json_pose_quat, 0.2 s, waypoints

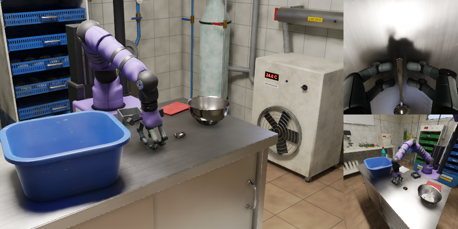R 582 -101 2, -5 10 -99, -100 6 5, 24, tips 18 -22 132, 18 19 131, -18 19 130, -18 -19 130. Camera 1692 -851 619, -75 57 -35, 61 80 -1
{"arm": {"position": [0.582, -0.101, 0.002], "rotation": [0.017, -0.685, 0.727, 0.052], "gripper": 0.024, "thumb": [0.018, -0.022, 0.132], "index": [0.018, 0.019, 0.131], "middle": [-0.018, 0.019, 0.130], "ring": [-0.018, -0.019, 0.130]}}

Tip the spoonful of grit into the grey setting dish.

{"arm": {"position": [0.583, -0.102, -0.002], "rotation": [0.036, -0.683, 0.729, 0.039], "gripper": 0.025, "middle": [-0.018, 0.019, 0.131], "ring": [-0.018, -0.019, 0.131]}}
